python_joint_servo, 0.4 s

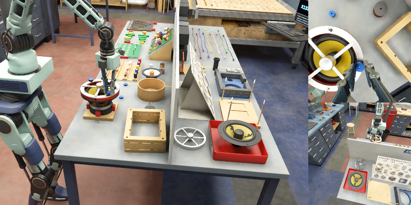R joints 32 25 30 114 -17 45 -61, 460 -54 173, 0 0 -100, 93 -36 0, 23. Torso joints 437. Base. Camera 757 -1195 831, -6 85 -53, 99 10 4
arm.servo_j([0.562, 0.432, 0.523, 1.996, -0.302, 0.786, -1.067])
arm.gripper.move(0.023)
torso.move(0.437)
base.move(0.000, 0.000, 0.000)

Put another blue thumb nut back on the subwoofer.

arm.servo_j([0.380, 0.399, 0.301, 1.995, -0.161, 0.765, -0.245])
arm.gripper.move(0.019)
